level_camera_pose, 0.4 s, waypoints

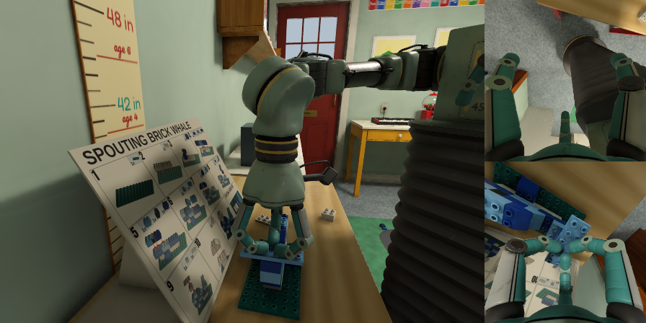R 47 241 348, 0 100 -1, -24 -1 -97, 12, tips 0 -14 132, 12 7 132, -12 7 132. L 362 9 308, 0 100 0, -53 0 85, 142, tips 0 82 147, 71 -41 147, -71 -41 147. Base. Camera 334, 0 27 96, 100 0 0
R512560337500600499476499403012t500500500i500500500m500500500 L591502327500600500447500585142t500500500i500500500m500500500 B500500500

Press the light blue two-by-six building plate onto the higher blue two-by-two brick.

R512562337500600500476500403013i501500502m499500502 L590502327500600500447500585142
